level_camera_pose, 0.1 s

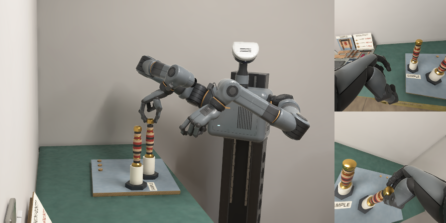R -56 378 1839, 0 100 0, -95 0 32, 27, tips 17 24 123, 25 67 125, 6 68 124, -14 43 56. L 111 390 1639, -18 90 39, 77 -11 63, 25, tips 18 -18 108, 26 -74 109, 6 -44 75, -13 -40 66. Camera 648, 1 18 98, 100 -4 0
R486594710500600500405500532027t500500500i500500500m500500500r500500500 L528597660482590539577489563025t500500500i500500500m500500500r500500500

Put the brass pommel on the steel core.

R486595710500600500400500500030t500498500i500502500m500502500
